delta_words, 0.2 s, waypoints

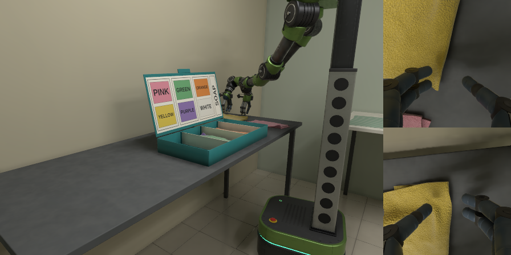R 276 350 2061, -6 100 1, 63 4 78, 44, tips 0 -31 146, 12 30 146, -12 30 146. L 409 349 1945, -9 99 5, 62 2 78, 44, tips 0 31 146, 12 -30 147, -12 -30 147. Base. Camera 399, 0 23 97, 100 0 0

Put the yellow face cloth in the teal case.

R down 1 near 1 tipaway 0 open 1t500500499i500500500m500500500 L right 0 close 1t500500500i500500500m500500500 B500500500
